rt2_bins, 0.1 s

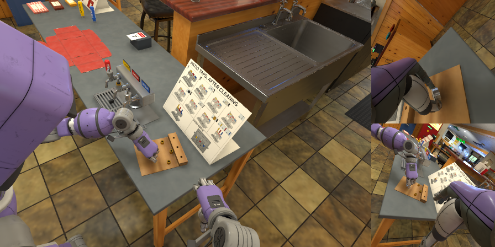R 478 -198 229, 8 16 -98, 48 86 18, 96, tips 15 -12 123, 21 106 124, 4 106 125, -12 107 122. L 516 131 31, 30 5 -95, -16 99 0, 14, tips 15 -27 124, 15 -67 125, 7 -44 63, -10 -42 56. Base. Camera 245 -324 857, 47 48 -75, 79 -61 10

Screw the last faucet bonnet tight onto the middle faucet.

0 128 128 128 128 128 128 0 128 128 128 128 128 128 128 128 128 128 128 128 128 128 128 130 114 128 254 128 128 128 128 128 128 128 128 128 128 128 128 128 128 128
